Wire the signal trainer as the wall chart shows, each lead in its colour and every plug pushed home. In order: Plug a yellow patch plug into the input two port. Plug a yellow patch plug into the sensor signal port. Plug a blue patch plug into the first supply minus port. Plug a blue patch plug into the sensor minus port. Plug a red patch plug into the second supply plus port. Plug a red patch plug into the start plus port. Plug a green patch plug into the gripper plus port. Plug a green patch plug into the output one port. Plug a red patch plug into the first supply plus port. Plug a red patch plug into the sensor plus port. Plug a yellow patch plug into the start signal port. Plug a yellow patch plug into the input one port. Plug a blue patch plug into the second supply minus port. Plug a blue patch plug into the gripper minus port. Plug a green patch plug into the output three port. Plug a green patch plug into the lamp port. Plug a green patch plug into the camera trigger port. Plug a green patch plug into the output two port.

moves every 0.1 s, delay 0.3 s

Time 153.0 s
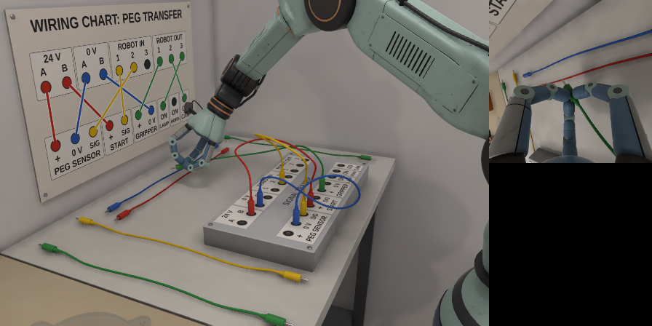C521 R464592496444582486580557520007t500490630i512505632m488504631e542498444

R500476500499503494500m509499494
R503463500497506487500t500500501i491498494m509499495
R509454501495509480500m509500495
R524455505495511475500t500499501
R539460509494512473500
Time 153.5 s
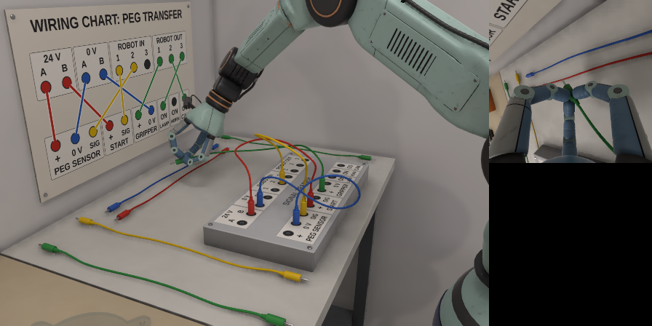C521 R465588496447584487582554518008t500490630i512505632m488504631e543496442

R550470511494512472500i491499494
R556480512494512472500t500500501
R558489511494512472500
R560496509493512471500t500500501m508499495
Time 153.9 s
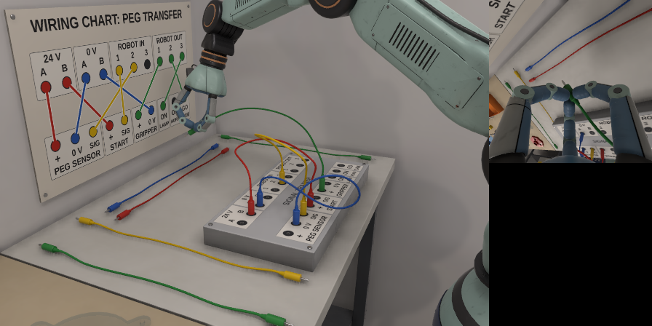C521 R478567499481597486598519498008t500489631i512505632m488505631e543495441

R558507504493512471500
R556519499493513471500
R549531492494512472500
R539539487494511474500
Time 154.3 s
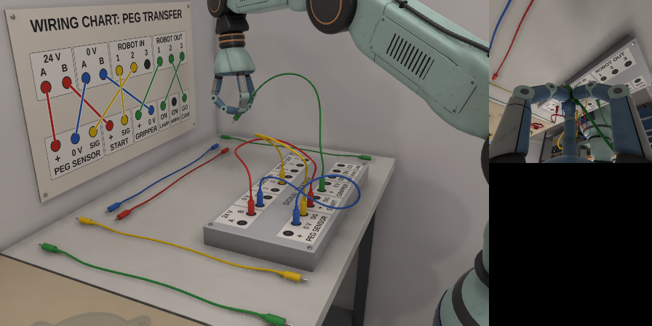C521 R501563503513597479597483482008t500489631i512506632m488505631e544501446

R528538485495509480500
R519532487497505487500
R513523491498502493500
R508515494
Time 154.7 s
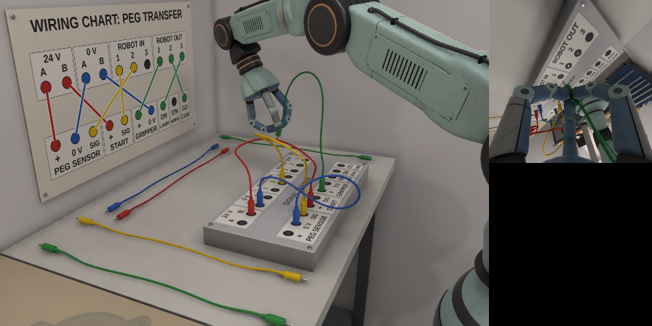C521 R523574500545583466577445468008t500489631i512506632m488505631e543510451

R504509497
R502504498
hold
hold
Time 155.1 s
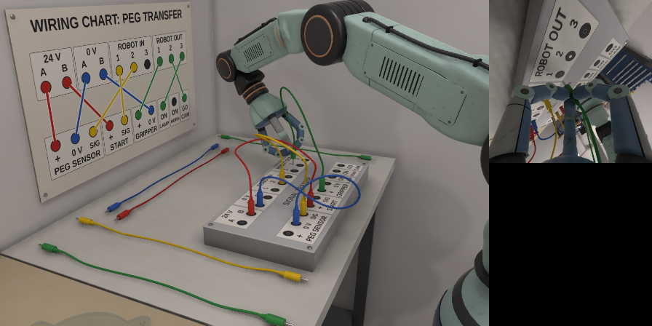C521 R530584496553575460568435467008t500489632i512506632m488505631e543513452

hold
hold
hold
hold
